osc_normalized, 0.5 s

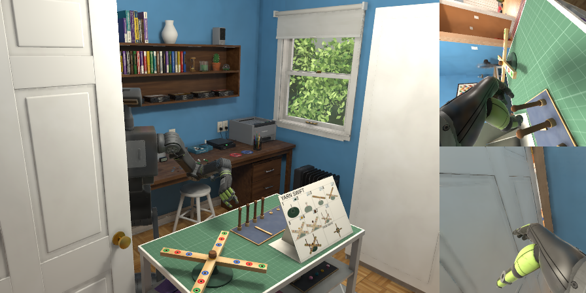R 390 -282 536, 70 51 -50, 69 -66 29, 96, tips 15 -12 123, 21 106 124, 4 106 125, -13 107 122, -28 104 102. L 290 496 140, 48 47 -74, -71 71 0, 27, tips 15 -18 125, 15 -76 125, 6 -43 74, -10 -40 66, -22 -39 60. Base. Camera 1803 33 886, -93 24 -27, 25 97 1

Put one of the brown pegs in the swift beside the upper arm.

[0.004, 0.002, -0.001, 0.000, 0.000, 0.000, -1.00, 0.000, 0.000, 0.000, 0.000, 0.000, 0.000, 0.000, 0.000, 0.000, 0.000, 0.000, 0.000, 0.000, 0.000, 0.000, 0.187, 0.080, -0.180, 0.000, 0.000, 0.000, 0.79, 0.004, -0.056, -0.006, 0.005, 0.053, -0.003, 0.000, 0.000, 0.000, 0.000, 0.000, 0.000, 0.000, 0.000, 0.000, 0.000, 0.000, 0.000]
